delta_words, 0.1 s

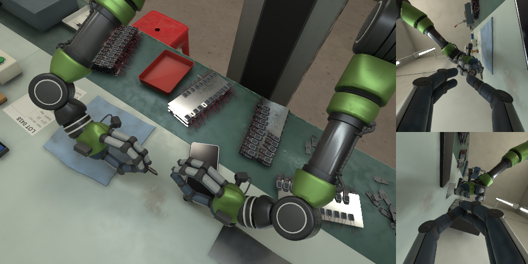R -75 535 255, 89 10 -44, 24 -93 28, 0, tips 0 -7 145, 12 6 146, -12 5 146. L 8 517 233, -86 -9 50, -20 96 -18, 15, tips 0 17 145, 12 -16 146, -12 -16 146. Camera 621, 7 84 54, 100 -9 0

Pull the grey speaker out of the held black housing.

R right 1 up 1 away 1 tipaway 1 cw 1 tipright 2t500502499i500497499m500499499 L right 0 tipaway 0 open 1t500500500i500500500m500500500
